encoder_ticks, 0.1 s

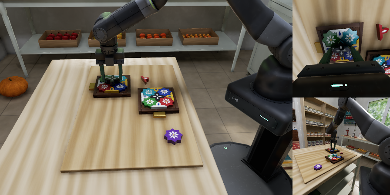R joints 36 60 61 0 58 82, 544 -433 66, -1 0 -100, -89 45 0, 61. Torso joints 466. Base. Camera 839 334 566, -42 -68 -60, -86 51 1
2454,2733,2739,2043,2712,2976,61,466,0,0,2048

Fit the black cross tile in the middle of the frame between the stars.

2456,2737,2741,2045,2703,2967,51,466,0,0,2048
